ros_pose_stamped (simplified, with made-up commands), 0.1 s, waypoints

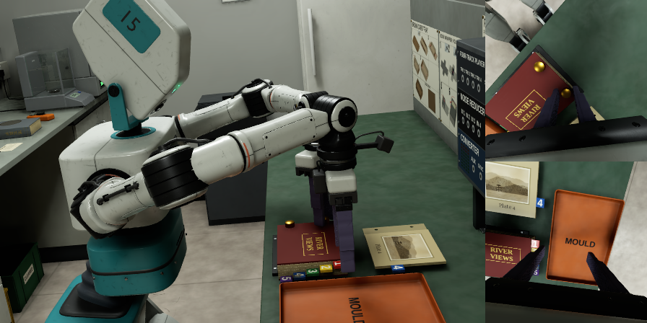R 504 -292 102, 1 0 -100, 2 -100 0, 96. L 480 -6 54, 0 0 -100, 57 82 -1, 31. Camera 443 -1336 608, -10 95 -29, 99 7 -11
right_pose: {position: {x: 0.5035, y: -0.2917, z: 0.1020}, orientation: {x: -1.000, y: -0.008, z: -0.003, w: 0.001}}
right_gripper: {position: 0.0960}
left_pose: {position: {x: 0.4796, y: -0.0055, z: 0.0536}, orientation: {x: -0.299, y: -0.954, z: 0.003, w: 0.001}}
left_gripper: {position: 0.0311}

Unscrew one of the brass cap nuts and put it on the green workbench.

right_pose: {position: {x: 0.5035, y: -0.2925, z: 0.1032}, orientation: {x: -1.000, y: -0.008, z: 0.001, w: 0.002}}
left_pose: {position: {x: 0.4794, y: -0.0056, z: 0.0544}, orientation: {x: -0.437, y: -0.900, z: 0.001, w: -0.002}}
left_gripper: {position: 0.0001}
